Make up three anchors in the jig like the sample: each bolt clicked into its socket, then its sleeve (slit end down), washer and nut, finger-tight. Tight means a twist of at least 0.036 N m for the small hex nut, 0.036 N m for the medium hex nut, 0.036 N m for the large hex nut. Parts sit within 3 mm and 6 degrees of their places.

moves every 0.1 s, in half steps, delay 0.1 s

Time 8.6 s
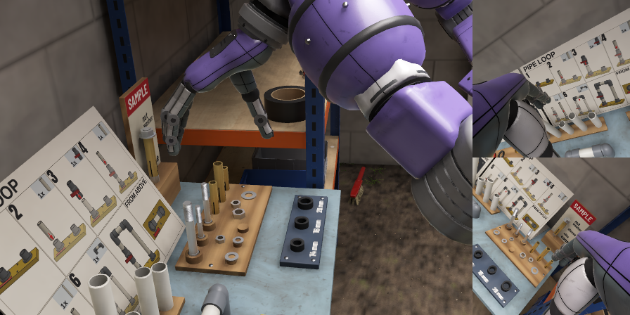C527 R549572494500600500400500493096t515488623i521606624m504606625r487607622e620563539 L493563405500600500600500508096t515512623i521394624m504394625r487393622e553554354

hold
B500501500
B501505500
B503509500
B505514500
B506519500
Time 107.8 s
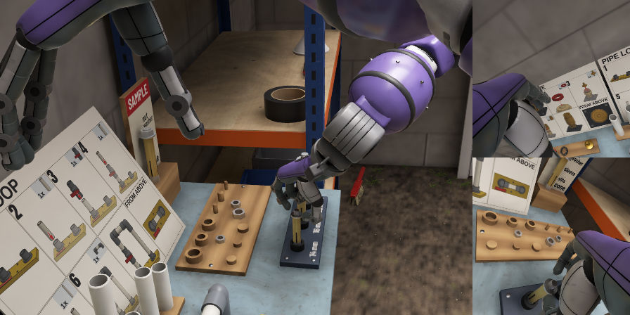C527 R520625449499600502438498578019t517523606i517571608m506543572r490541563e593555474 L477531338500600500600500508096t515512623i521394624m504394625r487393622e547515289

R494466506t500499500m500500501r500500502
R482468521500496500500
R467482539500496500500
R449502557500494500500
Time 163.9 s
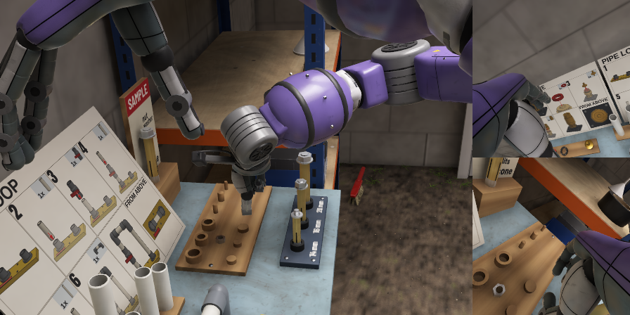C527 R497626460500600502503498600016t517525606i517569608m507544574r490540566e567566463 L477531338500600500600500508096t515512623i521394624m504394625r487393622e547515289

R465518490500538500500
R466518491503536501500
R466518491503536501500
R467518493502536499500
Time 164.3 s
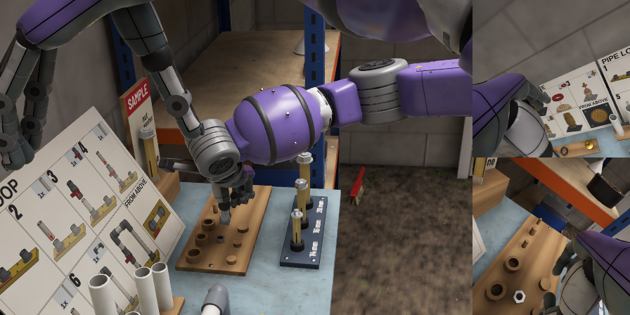C527 R490629459501600502529498596016t517525606i517569608m507544574r490540566e556571453 L477531338500600500600500508096t515512623i521394624m504394625r487393622e547515289

R471516493500528500500
R481510494501520502500
R492506498501510502500
hold
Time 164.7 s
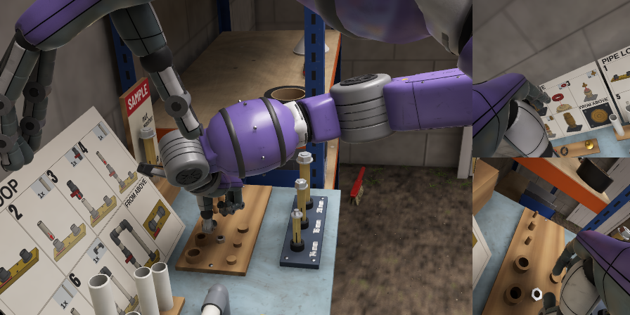C527 R485632457501600501546498589016t517525606i517569608m507544574r490540566e547572442 L477531338500600500600500508096t515512623i521394624m504394625r487393622e547515289

hold
hold
R500514500502502499500
R500530500502504499500
R500540500500504500500
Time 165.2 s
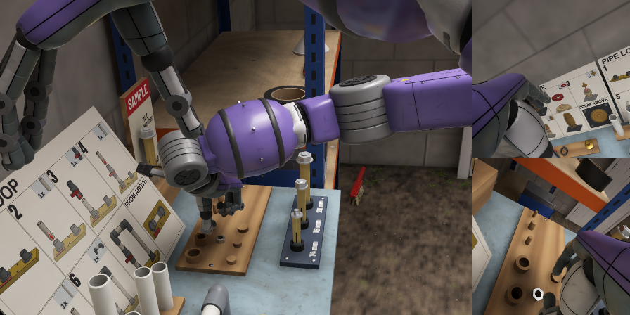C527 R485633457501600502547498588016t517525606i517569608m507544574r490540566e546573440 L478531338500600500600500508096t515512623i521394624m504394625r487393622e547515289

R501540502500504500500t500502500i500497500
R501534502500504500500t500505500i500495500
R500530500i500495500
R497518499i501495500
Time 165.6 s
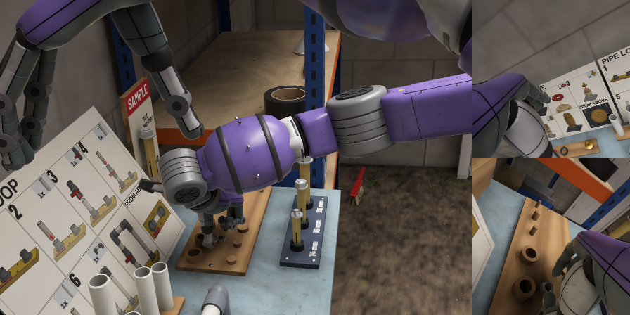C527 R485641457502600502550497587013t517527606i517566608m507544574r490540566e544576436 L477531338500600500600500508096t515512623i521394624m504394625r487393622e547515289

Ri501495500
R500500500t501501500i501495500
Rt500502500i500495500
Rt500500499i500499499
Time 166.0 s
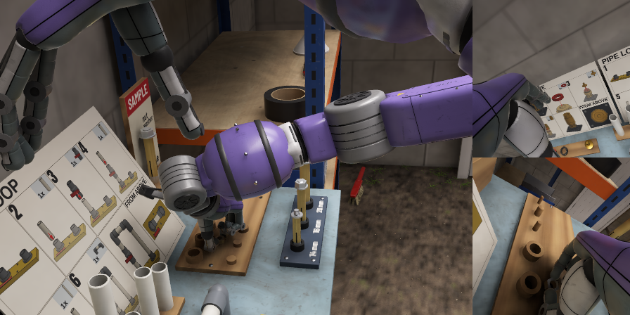C527 R485643457502600502550498586007t517530607i518561608m507544574r490540566e544577435 L477531338500600500600500508096t515512623i521394624m504394625r487393622e547515289

Rt500502498i500497497m500499498r500500498
Rt501504498m500500497r500500497
Rt501505498i501495498
Rm500500497r500500497
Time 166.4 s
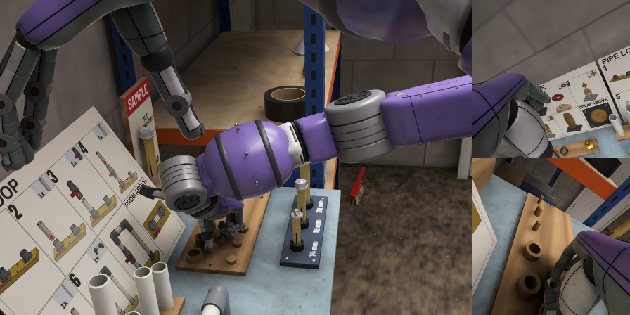C527 R485643457502600502550498586005t517531606i518560607m507544572r490540564e544577435 L477531338500600500600500508096t515512623i521394624m504394625r487393622e547515289

Rm500500497r500500497
Rm500500497
Rm500500497r500500497
R500498500
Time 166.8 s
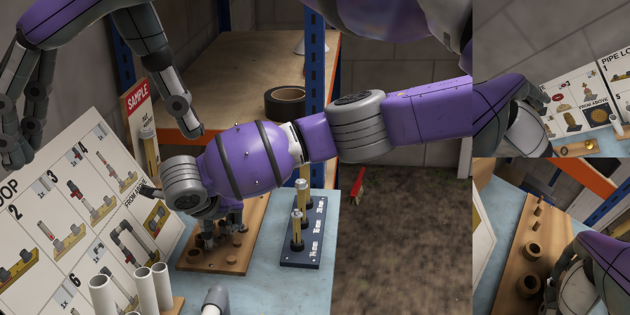C527 R485643457502600502550498586005t518532606i518560608m507544568r490540561e544577435 L477531338500600500600500508096t515512623i521394624m504394625r487393622e547515289

R500488500500496500500t500503498m500500497r500501497
R503478501500490500500
R509470500500478500500m500500497r500501498
R519470497500468500500
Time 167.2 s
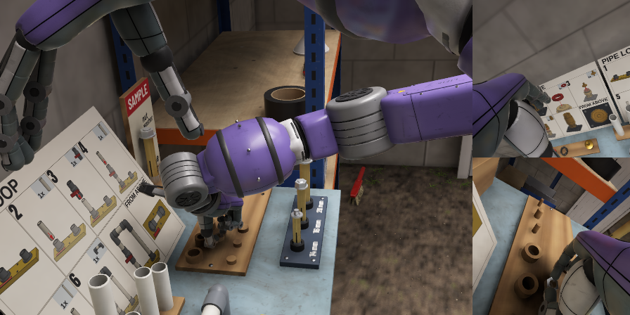C527 R485641457501600502547498588005t518532606i518560608m507544565r490541558e545576437 L477531338500600500600500508096t515512623i521394624m504394625r487393622e547515289

R526472493500462500500
R528476494500460500500t499503498m500501499r500501499
R530476493500460500500
R530478493497460499500
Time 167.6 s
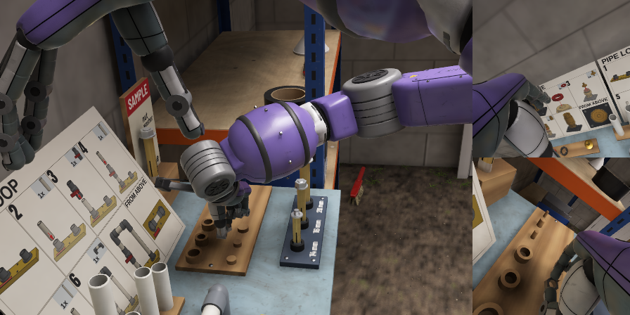C527 R489635456500600503524497597005t518532606i518560608m507544563r490542556e554573450 L477531338500600500600500508096t515512623i521394624m504394625r487393622e547515289

R532478492497460499500
R533478493499460498500
R533480493500460500500
R532480492500460500500
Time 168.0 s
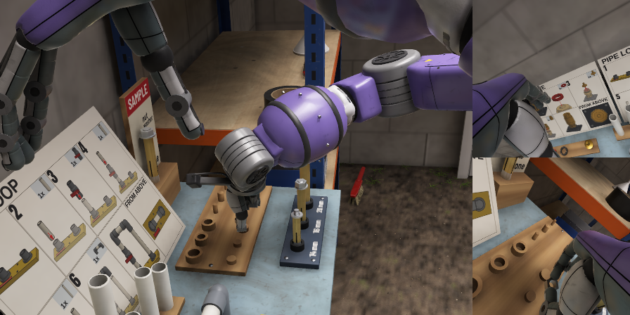C527 R496631455500600503495497600005t517532606i518560608m507545562r490543556e564569460 L477531338500600500600500508096t515512623i521394624m504394625r487393622e547515289

R534482491499462498500
R535482492499460498500
R535482492500460500500
R535482492498460501500
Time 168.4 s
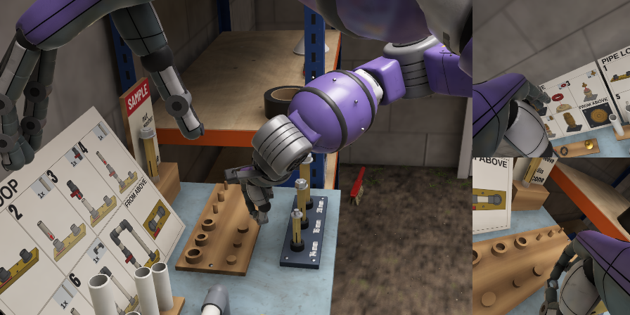C527 R503627453499600503467497594005t517532606i518560608m507545562r490543556e574564467 L477531338500600500600500508096t515512623i521394624m504394625r487393622e547515289

R535484492497460499500
R535484492499460498500
R534486491500460500500
R536486491500460500500
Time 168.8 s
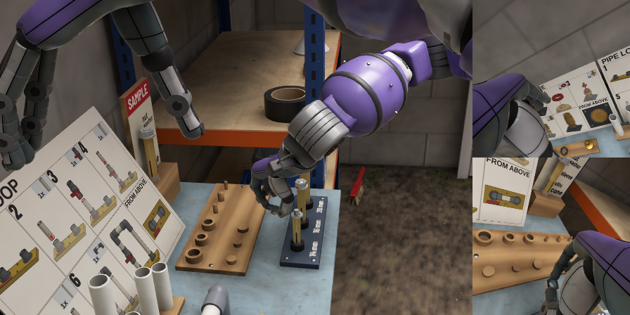C527 R510623451499600502442497581005t517532606i518560608m507545562r490543556e586558472 L477531338500600500600500508096t515512623i521394624m504394625r487393622e547515289

R536488491500460500500
R535490492500462500500
R528496494497468499500
R520500496497478499500
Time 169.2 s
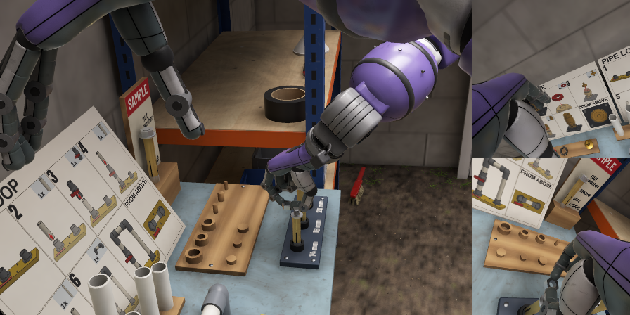C527 R517621449498600503421497561005t517532606i518560608m507545562r490543556e598551475 L478531338500600500600500508096t515512623i521394624m504394625r487393622e547515289

R510502497500488500500
R502502499500496500500
hold
hold
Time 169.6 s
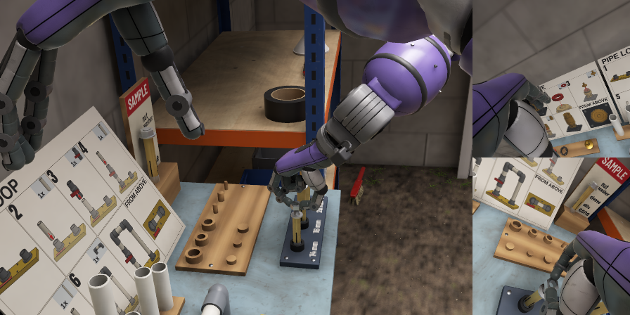C527 R520621449498600502415497552005t517532606i518560608m507545562r490543556e602549476 L477531338500600500600500508096t515512623i521394624m504394625r487393622e547515289

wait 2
R501502502
R501506502
R501508502
R500506500
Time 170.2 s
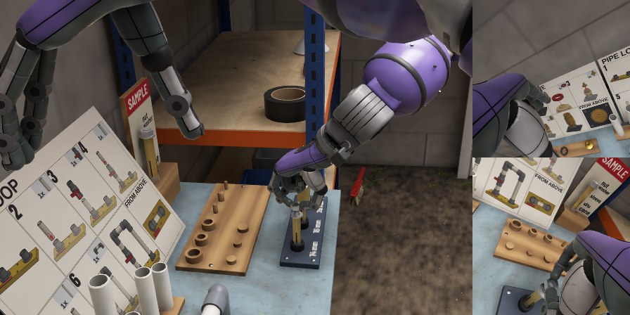C527 R520621449498600501415497552005t517532606i518560608m507545562r490543556e602549476 L477531338500600500600500508096t515512623i521394624m504394625r487393622e547515289

R498504501
R498502501500502500500
R498502501500516500500
R500502500500530500500
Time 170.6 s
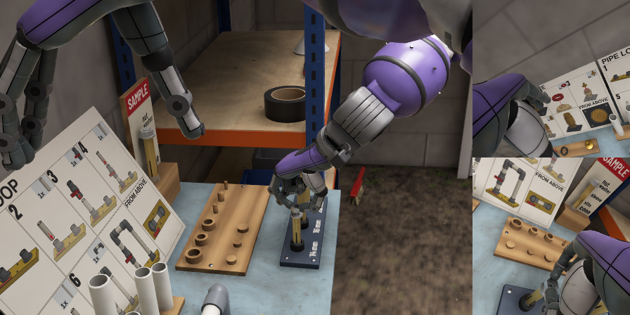C527 R520622449498600501415498553005t517532606i518560608m507545562r490543556e601549476 L478531338500600500600500508096t515512623i521394624m504394625r487393622e547515289

R500502500500538500500
R500502500500538500500
R500502500500540500500
R500502500500540500500
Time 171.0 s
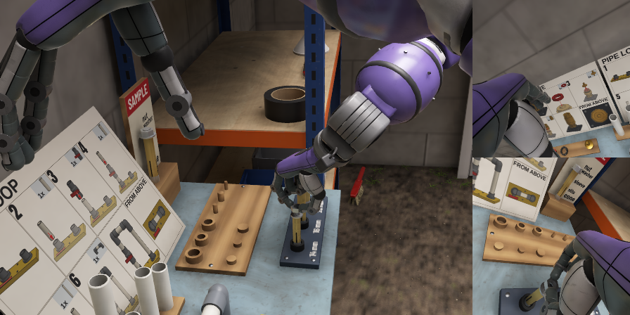C527 R520622449498600502430498571005t517532606i518560608m507545562r490543556e596552475 L477531338500600500600500508096t515512623i521394624m504394625r487393622e547515289

R500502500502540499500
R500502500502538499500
R500502500500540500500
R500502500500538500500t501502499i501496498
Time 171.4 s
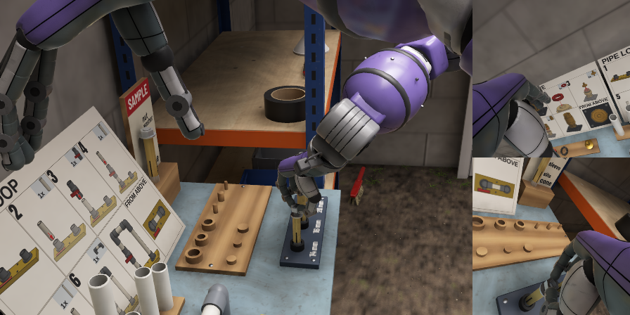C527 R520622449499600502452497588005t517532606i518560608m507545562r490543556e589557473 L477531338500600500600500508096t515512623i521394624m504394625r487393622e547515289

R500500500500524500500t500501499i500498499
Rt500499500i500501500
R498498501t500498500
R498496501499496498500t500497500i500502500
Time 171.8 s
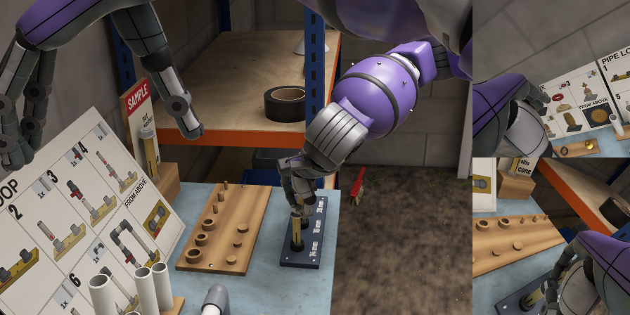C527 R521622449499600502469498595006t517532606i518561608m507545562r490543556e585559472 L477531338500600500600500508096t515512623i521394624m504394625r487393622e547515289

R499494498497484499500i500503500
R501492497496470497500t499495500i499507500m500499502r500499502
R503488494497462499500t499490500i498511499m500499506r500499505
R508488489497462499500t499487503i498514500m500499508r500498506
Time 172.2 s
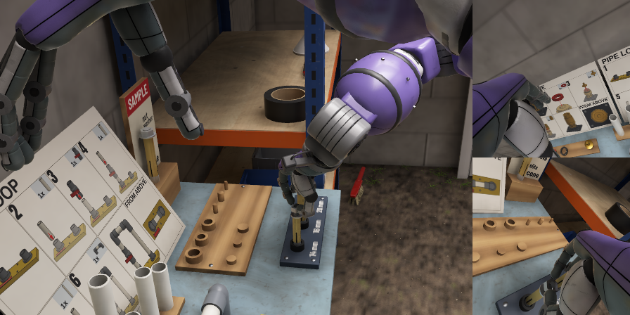C527 R520621448500600501459499591011t517528606i518565608m507545563r490542556e587558473 L477531338500600500600500508096t515512623i521394624m504394625r487393622e547515289

R514490483500462500500t498484510i498516509m500499507r500498506
R517492481500462500500t499485515i499517517m499500506r500499505
R517496486500460500500t500486514i499510514
R514498492498464501500t502493508i500503507r500500502
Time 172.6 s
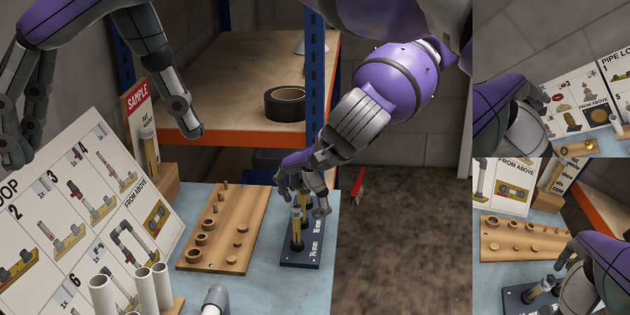C527 R523619445500600501435500576039t515510616i515585618m507543572r490540564e595553475 L477531338500600500600500508096t515512623i521394624m504394625r487393622e547515289

R508500498498476501500i500502502m500500501
Rt501499501
Rt499499500
hold
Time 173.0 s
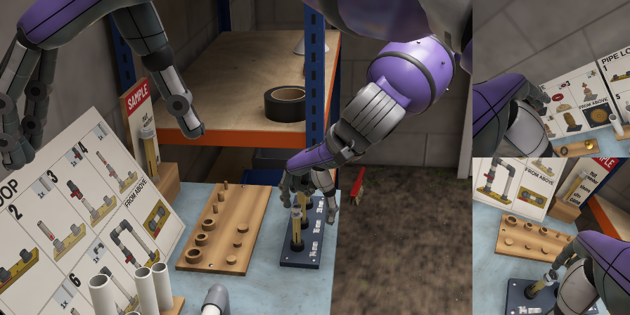C527 R525619444500600500423500563049t517503625i515591625m506543574r490540566e600549476 L478531338500600500600500508096t515512623i521394624m504394625r487393622e547515289

R503500501
R515500503
R530500504
R535500497
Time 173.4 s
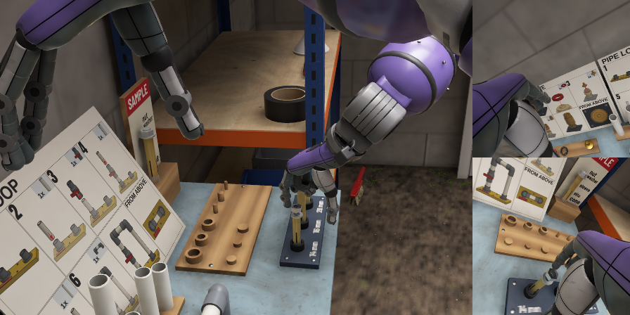C527 R526619445500600500423500564050t515502624i515592625m506543574r490540566e601549476 L477531338500600500600500508096t515512623i521394624m504394625r487393622e547515289

R529502486
R520502478
R510500472
R495500471
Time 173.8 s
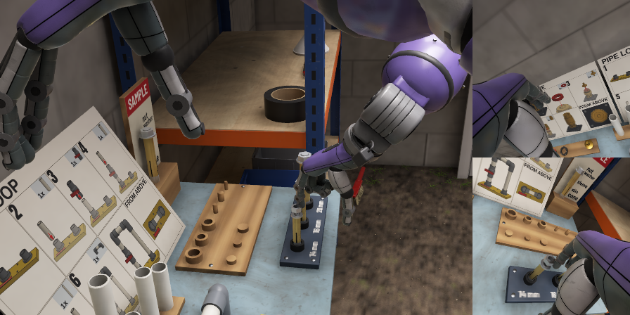C527 R532619443500600500423500564051t515502624i514593625m506543574r490540566e604546476 L478531338500600500600500508096t515512623i521394624m504394625r487393622e547515289

R483500473
R472502486i502502500
R470502498
R474500512
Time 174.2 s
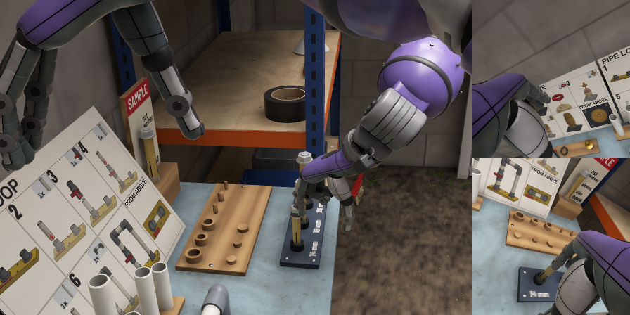C527 R529619438500600500423500564049t515502624i515588626m506543574r490540566e599550475 L477531338500600500600500508096t515512623i521394624m504394625r487393622e547515289

R482500521i500504499
R493500529
R504500528i499503499
R517500523
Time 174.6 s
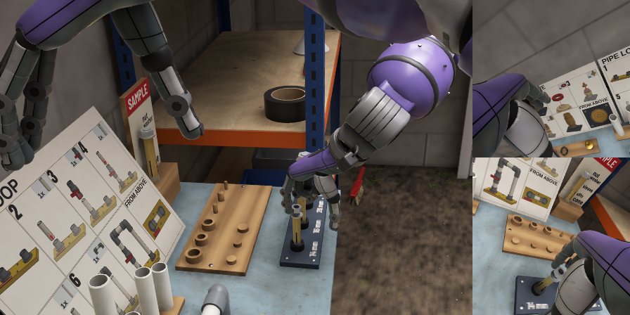C527 R525619441500600500423500564051t515502624i516592625m506543574r490540566e598550475 L477531338500600500600500508096t515512623i521394624m504394625r487393622e547515289

R525500512e527492503
R527502499i499499501e521494500
R524500489500500500500i499498501e512496500
R518502479
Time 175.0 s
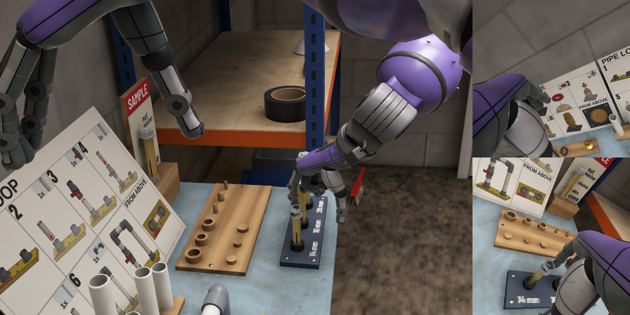C527 R529619444499600500423500564052t515502624i515595625m506543574r490540566e604548476 L478531338500600500600500508096t515512623i521394624m504394625r487393622e547515289

R508500473i501495501
R494500472
R481500474i503497500
R472500486
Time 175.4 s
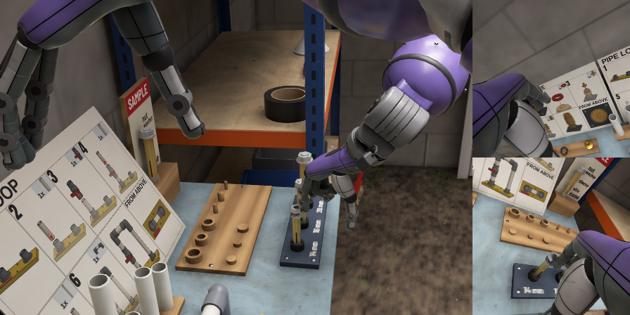C527 R532620440500600500424500564049t515502624i513590626m506543574r490540566e602549476 L478531338500600500600500508096t515512623i521394624m504394625r487393622e547515289

R470500498
R475500513i501504500
R483502523
R495500528i499504500
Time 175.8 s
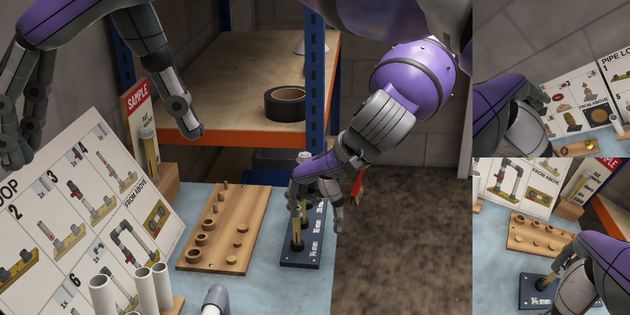C527 R526620439500600500423500564049t515502624i516589626m506543574r490540566e597552475 L477531338500600500600500508096t515512623i521394624m504394625r487393622e547515289

R506500528
R519500522
R526502511
R528500496i499499500
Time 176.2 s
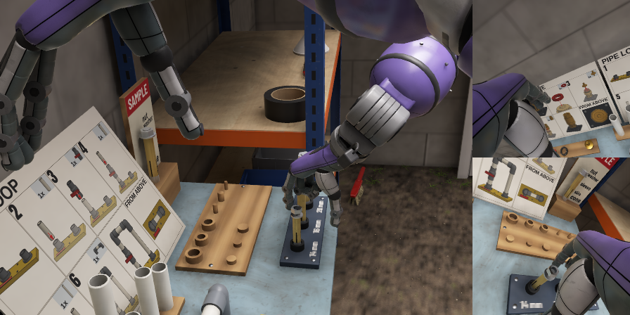C527 R527620444500600500423500564052t515502624i515594625m506543574r490540566e601549476 L477531338500600500600500508096t515512623i521394624m504394625r487393622e547515289

R525500487i499498500
R515502478i500497500
R505502472
R490500474i501497500
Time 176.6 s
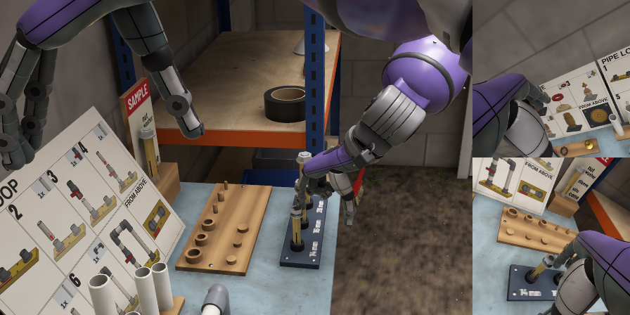C527 R532620442500600500423500564051t515502624i514593625m506543574r490540566e604547476 L478531338500600500600500508096t515512623i521394624m504394625r487393622e547515289

R480500477i502499500
R471500489i502501500
R471500502i501503500
R476500515
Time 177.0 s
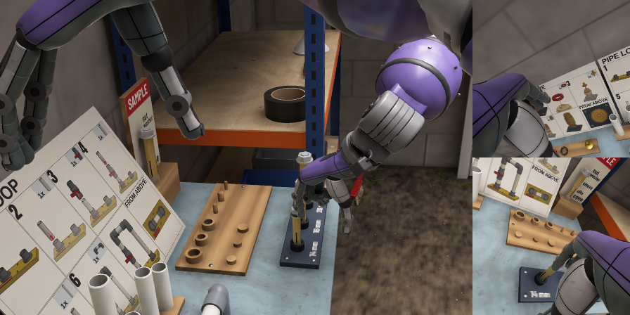C527 R529620438500600500423500564048t515502624i515588625m506543574r490540566e598551475 L477531338500600500600500508096t515512623i521394624m504394625r487393622e547515289

R484500525i500505500
R497500529
R510500526i499503500
R520502519
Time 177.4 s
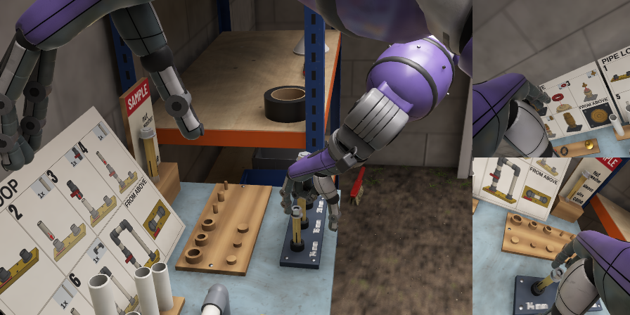C527 R525620442500600500423500564051t515502624i516593625m506543574r490540566e599551475 L477531338500600500600500508096t515512623i521394624m504394625r487393622e547515289

R525502509
R528500496i499498500
R524500485
R513500477i500497500
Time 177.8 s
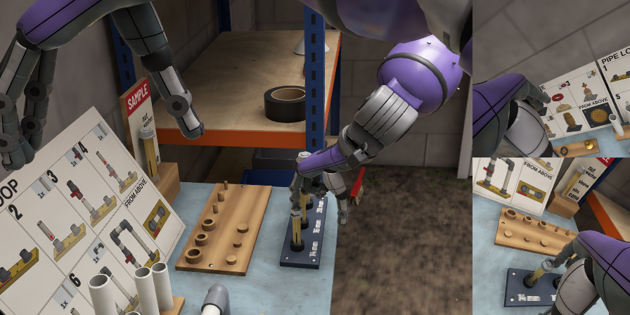C527 R530620444500600500423500564052t515502624i515595625m506543574r490540566e604547476 L477531338500600500600500508096t515512623i521394624m504394625r487393622e547515289

R503500471i501497500
R490500474i502497500
R478500476
R469502490
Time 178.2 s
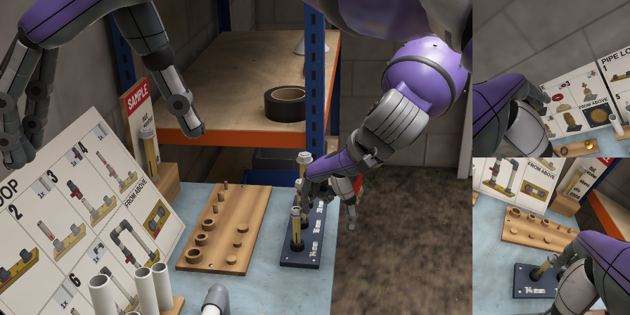C527 R532620439500600500423500564049t515502624i513589625m506543574r490540566e601549476 L478531338500600500600500508096t515512623i521394624m504394625r487393622e547515289

R471502505i501503500
R477500517
R488500525i500504500
R499500528i499504500
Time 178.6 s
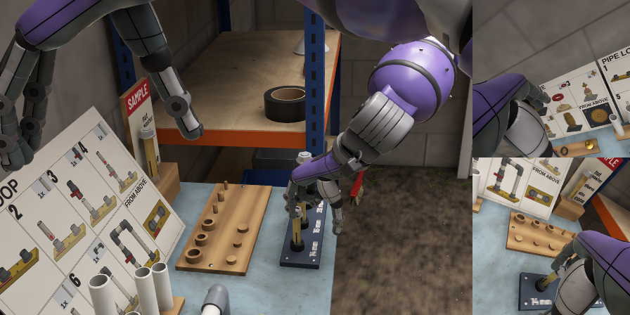C527 R526620439500600500423500564049t515502624i516590625m506543574r490540566e597552475 L477531338500600500600500508096t515512623i521394624m504394625r487393622e547515289

R510500526
R521500518
R527500508i499499500
R526500493i500498500
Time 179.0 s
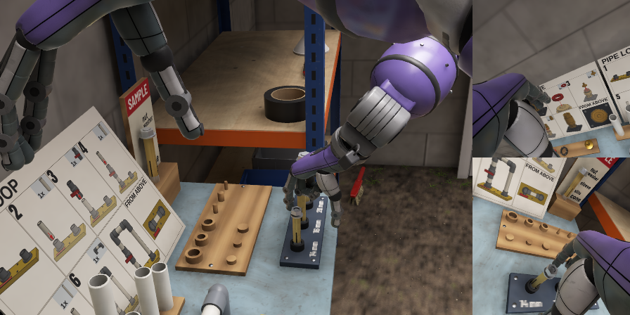C527 R528620444500600500423500564052t515502624i515594625m506543574r490540566e602548476 L477531338500600500600500508096t515512623i521394624m504394625r487393622e547515289

R523500483
R512502475i500497500
R501500472i501497501
R487500473
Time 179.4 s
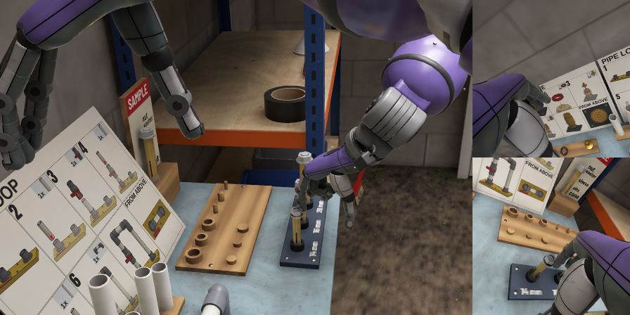C527 R532620442500600500423500564051t515502624i514593625m506543574r490540566e603547476 L478531338500600500600500508096t515512623i521394624m504394625r487393622e547515289

R477500478i502500500
R471500493
R472500506i501503500
R478500519
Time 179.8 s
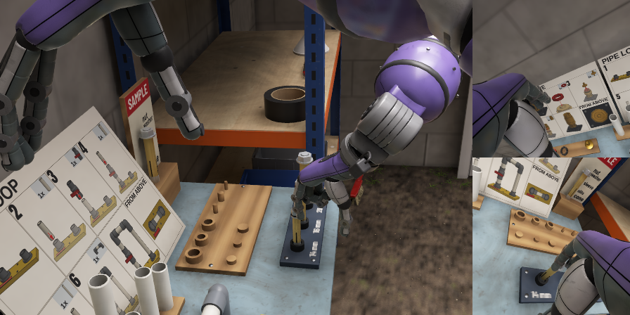C527 R529621438500600500423500564048t515502624i515587626m506543574r490540566e598551475 L477531338500600500600500508096t515512623i521394624m504394625r487393622e547515289

R487500526i500505499
R501500527i499504499
R512500526
R522500515i498501500
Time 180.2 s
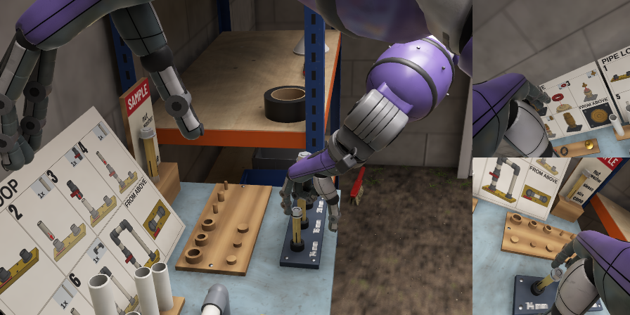C527 R525620442500600500423500564051t515502624i517593625m506543574r490540566e599550475 L477531338500600500600500508096t515512623i521394624m504394625r487393622e547515289

R528500505
R526500493i500498500e517496502
R521500484i500497500
R510500476
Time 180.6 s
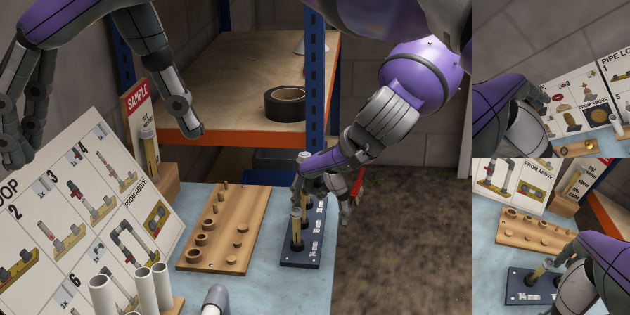C527 R531621444500600500423500564052t515502624i514595625m506543574r490540566e603547476 L477531338500600500600500508096t515512623i521394624m504394625r487393622e547515289

R501500472i501497501
R497500479
R496500489
Ri502501500
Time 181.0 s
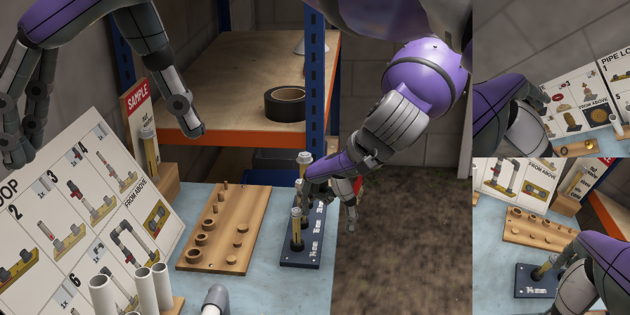C527 R532620439500600500423500564049t515502624i514590626m506543574r490540566e601549476 L478531338500600500600500508096t515512623i521394624m504394625r487393622e547516289

hold
Ri501502500
hold
R495500498i500503499
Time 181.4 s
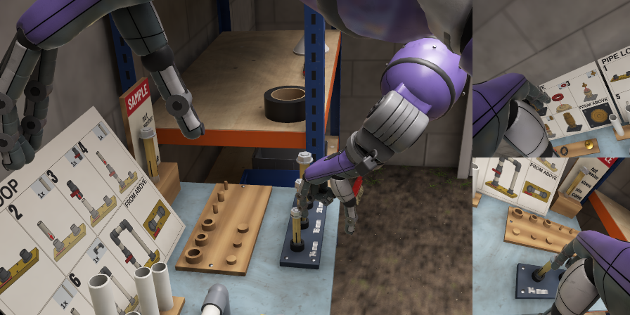C527 R532620439500600500423500564049t515502624i516590626m506543574r490540566e601549476 L478531338500600500600500508096t515512623i521394624m504394625r487393622e547516289

R491500496
R487500493i499503499
R488500495i499504500
R487500498i499505500
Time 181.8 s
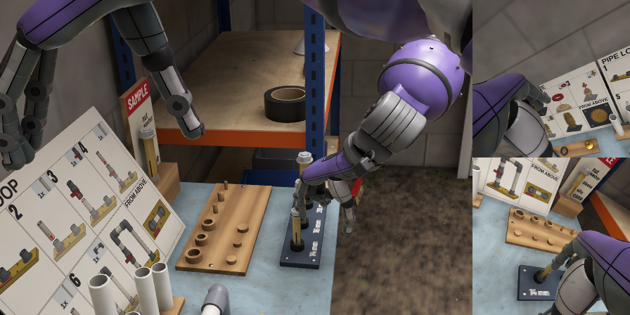C527 R530620438500600500423500564049t515502624i516589625m506543574r490540566e599550475 L478531338500600500600500508096t515512623i521394624m504394625r487393622e547516289

R487500501
R486500503i500507499
R488500507
R489500508
